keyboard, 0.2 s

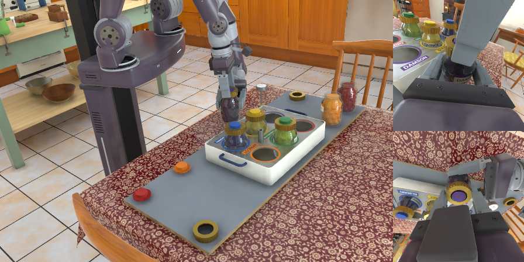R 58 513 1199, 9 100 -3, 29 0 96, 58. L 59 564 1196, -21 17 -96, -98 1 22, 68. Base. Camera 660, -5 48 88, 100 10 0

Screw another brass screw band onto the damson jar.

R> f1 z10 L> x10
